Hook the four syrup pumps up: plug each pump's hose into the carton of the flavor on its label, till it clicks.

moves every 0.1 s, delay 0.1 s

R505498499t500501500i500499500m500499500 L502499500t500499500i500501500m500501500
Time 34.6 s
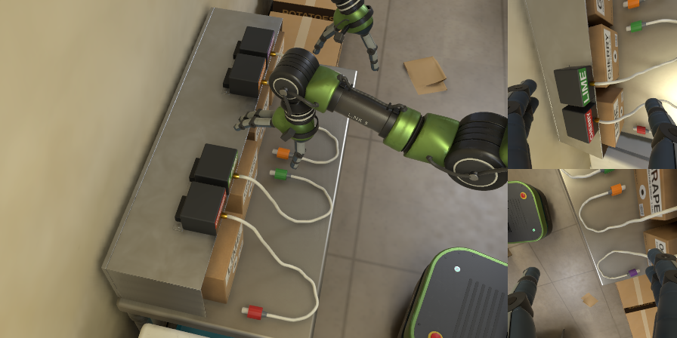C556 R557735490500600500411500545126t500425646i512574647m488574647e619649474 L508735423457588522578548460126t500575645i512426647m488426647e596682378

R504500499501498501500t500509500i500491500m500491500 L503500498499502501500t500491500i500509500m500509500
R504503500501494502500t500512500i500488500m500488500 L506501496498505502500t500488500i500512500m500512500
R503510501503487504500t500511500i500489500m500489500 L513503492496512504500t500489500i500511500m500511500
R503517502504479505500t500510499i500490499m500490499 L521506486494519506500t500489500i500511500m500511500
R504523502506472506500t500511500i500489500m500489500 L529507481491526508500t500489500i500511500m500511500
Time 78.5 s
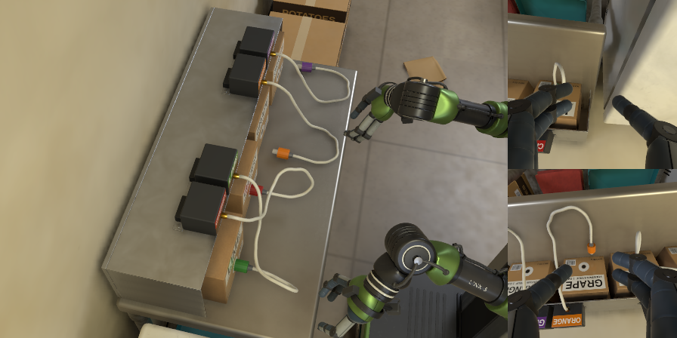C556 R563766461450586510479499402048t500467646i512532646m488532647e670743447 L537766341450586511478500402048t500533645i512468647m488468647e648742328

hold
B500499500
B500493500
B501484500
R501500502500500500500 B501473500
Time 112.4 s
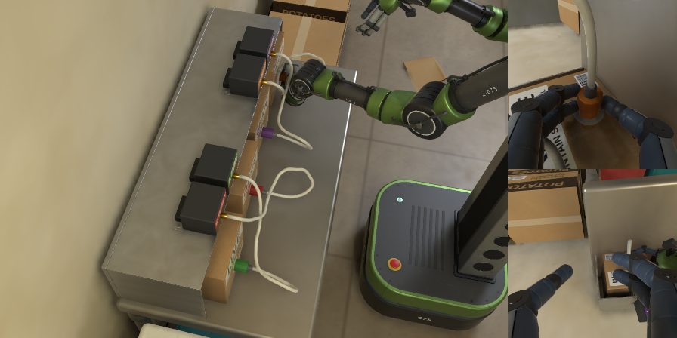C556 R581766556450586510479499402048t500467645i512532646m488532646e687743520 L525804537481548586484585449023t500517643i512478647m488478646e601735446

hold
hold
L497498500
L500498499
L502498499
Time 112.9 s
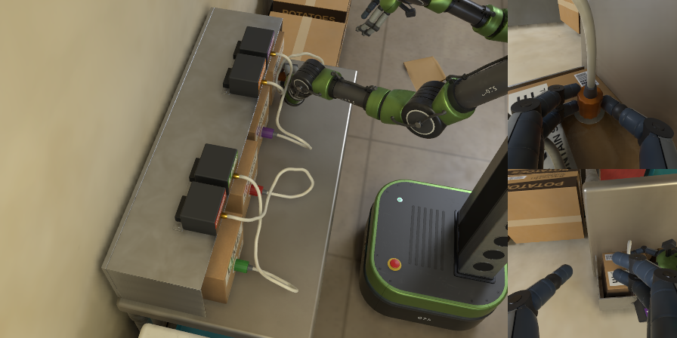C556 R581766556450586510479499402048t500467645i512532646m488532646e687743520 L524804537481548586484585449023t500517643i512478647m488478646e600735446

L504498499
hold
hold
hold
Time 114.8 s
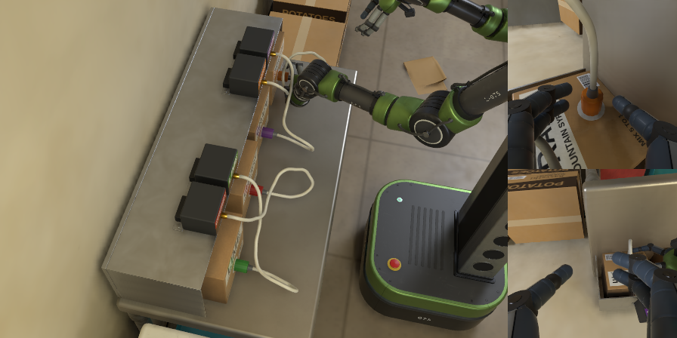C556 R581766556450586510479499402048t500467645i512532646m488532646e687743520 L527802534481548586485585449050t500533646i512468646m488464647e606739441

L548464469
L555460469m500503500
L557459469498500501500
L556460470494499503500m500501500
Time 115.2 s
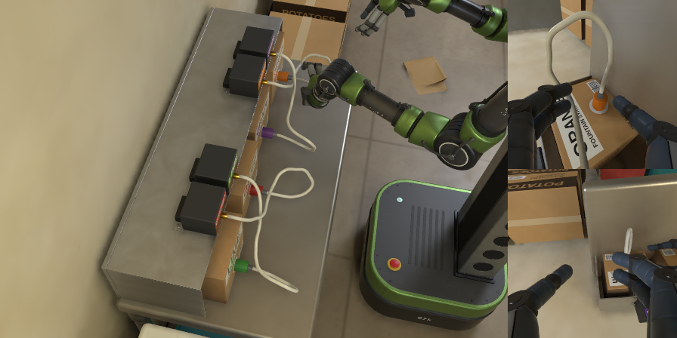C556 R581766556450586510479499402048t500467645i512532646m488532646e687743520 L539792524481549585485584449049t500533646i512468646m488467647e621745429

L552464471486497505500
L548467474479494508500
L542471476474492510500
L537474478473492511500
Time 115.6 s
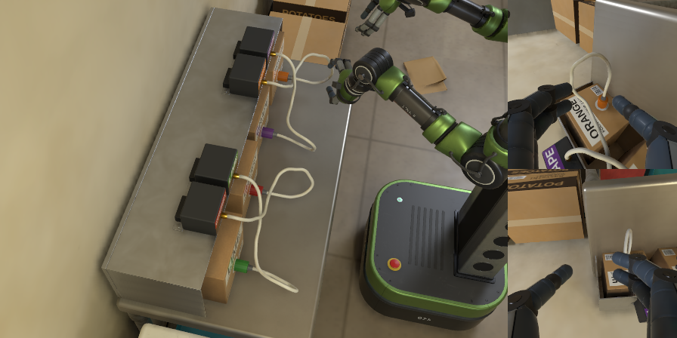C556 R581766556450586510479499402048t500467645i512532646m488532646e687743520 L558779513476558578482576438048t500533646i512468646m488468647e633747419

L529479481476492510500
L522484486482494508500
L514490491488496505500
hold
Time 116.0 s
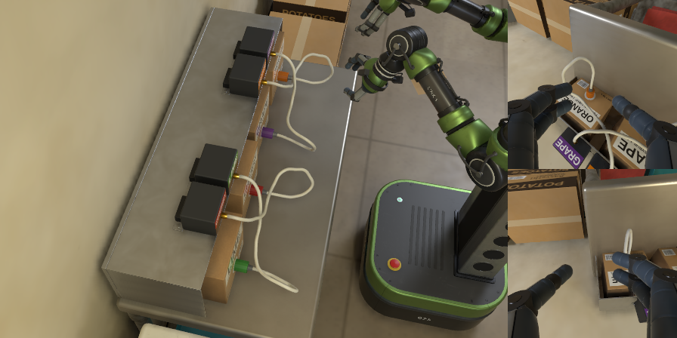C556 R581766556450586510479499402048t500467645i512532646m488532646e687743520 L568772506462572558481555419048t500533646i512468646m488468647e635747417

hold
L502499499
hold
hold
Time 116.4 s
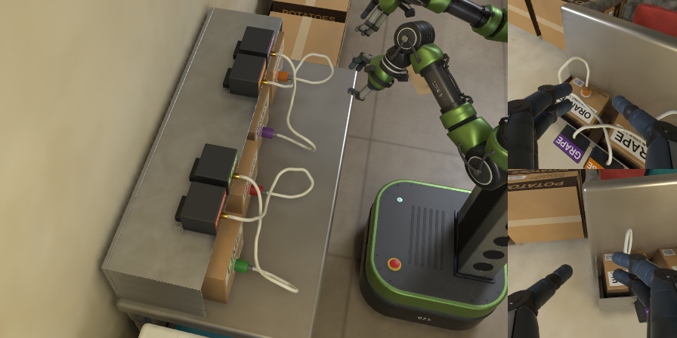C556 R581766556450586510479499402048t500467645i512532646m488532646e687743520 L569771505460575553481550415048t500533646i512468646m488468647e635747418

hold
hold
hold
hold
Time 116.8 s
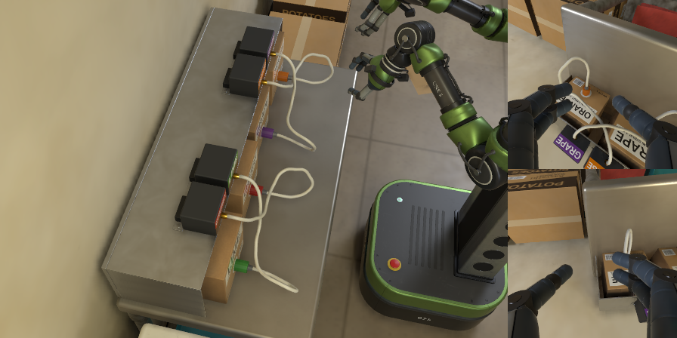C556 R581766556450586510479499402048t500467645i512532646m488532646e687743520 L569771505460575553481550415048t500533646i512468646m488468647e635747418

hold
hold
hold
hold
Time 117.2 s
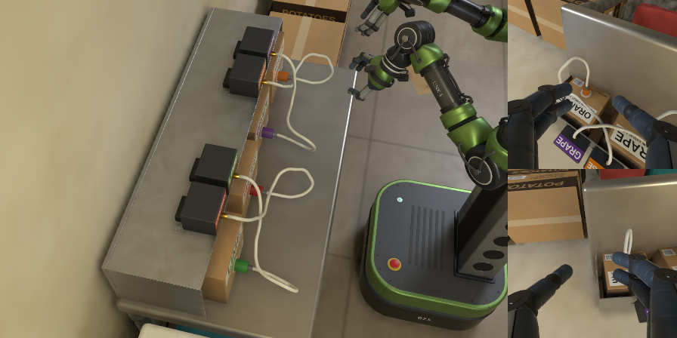C556 R581766556450586510479499402048t500467645i512532646m488532646e687743520 L569771505460575553481550415048t500533646i512468646m488468647e635747418

done
